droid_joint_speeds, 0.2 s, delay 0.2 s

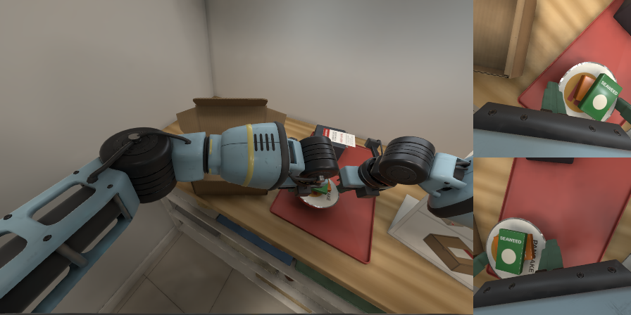R joints 81 66 -62 121 64 -80 54, 483 -311 60, 34 5 -94, -2 -100 -6, 0. L joints 109 -12 -96 74 -113 80 -90, 488 -167 58, 34 -6 -94, -1 -100 6, 0. Torso joints 430. Base. Head 0 45. Camera 183 0 493, 71 0 -71, 0 -100 0

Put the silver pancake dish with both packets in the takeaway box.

[0.30, -0.36, 0.09, -0.06, 0.12, -0.43, 0.18, 1.00, 0.20, 0.30, 0.16, 0.29, 0.17, 0.15, -0.07, 1.00, 0.000, 0.000, 0.000, 0.00, 0.00, 0.00]
